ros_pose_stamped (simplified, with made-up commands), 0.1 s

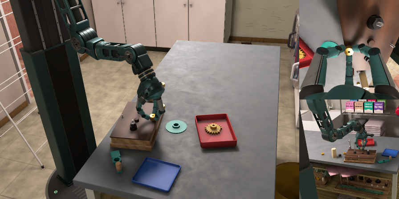R 510 27 72, 0 0 -100, -100 9 0, 21, tips 0 -19 151, 16 9 151, -17 10 151. Base. Camera 1213 -666 747, -61 59 -52, 73 68 -7
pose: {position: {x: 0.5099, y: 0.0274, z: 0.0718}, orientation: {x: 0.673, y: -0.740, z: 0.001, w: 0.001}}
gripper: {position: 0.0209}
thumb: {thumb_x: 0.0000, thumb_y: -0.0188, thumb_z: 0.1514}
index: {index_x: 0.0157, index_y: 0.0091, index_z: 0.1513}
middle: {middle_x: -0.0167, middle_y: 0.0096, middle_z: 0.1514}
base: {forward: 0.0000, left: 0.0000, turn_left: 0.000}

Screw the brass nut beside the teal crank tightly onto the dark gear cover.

pose: {position: {x: 0.5099, y: 0.0274, z: 0.0688}, orientation: {x: 0.670, y: -0.743, z: 0.001, w: 0.001}}
gripper: {position: 0.0061}
thumb: {thumb_x: 0.0000, thumb_y: -0.0102, thumb_z: 0.1478}
index: {index_x: 0.0043, index_y: 0.0030, index_z: 0.1459}
middle: {middle_x: -0.0067, middle_y: 0.0006, middle_z: 0.1454}
base: {forward: 0.0002, left: 0.0000, turn_left: 0.000}
